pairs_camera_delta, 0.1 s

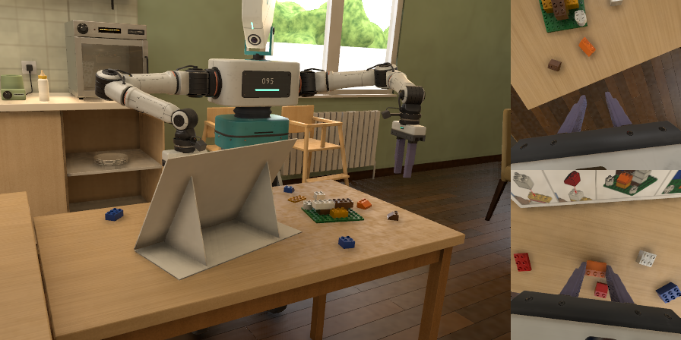R -217 100 1352, -4 97 26, -84 11 -53, 46. L 501 6 1489, -4 97 26, -25 -26 93, 46. Base. Camera 482, 4 -97 -26

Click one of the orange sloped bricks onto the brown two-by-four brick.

R: position x=+39 y=-17 z=+8 rotation rx=+0.6 ry=-13.5 rz=-3.6 grip=-10 | L: position x=+0 y=+0 z=+0 | base forward=+0 left=+0 turn_left=+0.0
